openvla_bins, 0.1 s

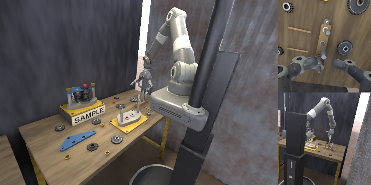R 41 -38 1219, -14 91 39, -87 -31 39, 30, tips 0 -28 158, 30 124 157, 0 25 160, -30 124 157. Base. Camera 589, 9 -92 -37

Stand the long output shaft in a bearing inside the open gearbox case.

127 134 131 129 128 128 50 128 128 128 128 128 128 128 128 128 128 128 128 128 128 128
